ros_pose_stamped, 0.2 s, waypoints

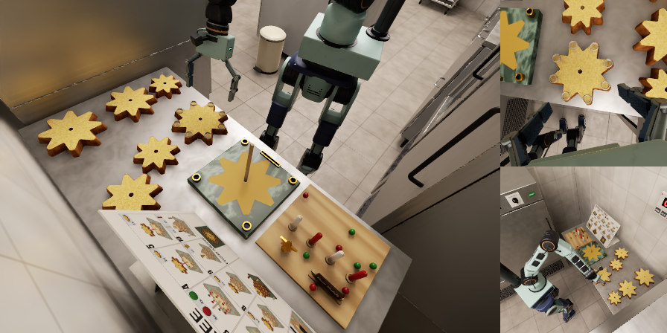R 397 -308 84, 32 2 -95, 5 -100 0, 138. Base. Camera 949 21 608, -55 -14 -82, -40 91 11
pose: {position: {x: 0.3969, y: -0.3077, z: 0.0836}, orientation: {x: -0.986, y: -0.023, z: -0.163, w: 0.006}}
gripper: {position: 0.1380}
base: {forward: 0.0000, left: 0.0000, turn_left: 0.000}

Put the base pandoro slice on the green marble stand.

pose: {position: {x: 0.4110, y: -0.3128, z: 0.0626}, orientation: {x: -0.985, y: -0.024, z: -0.174, w: 0.000}}
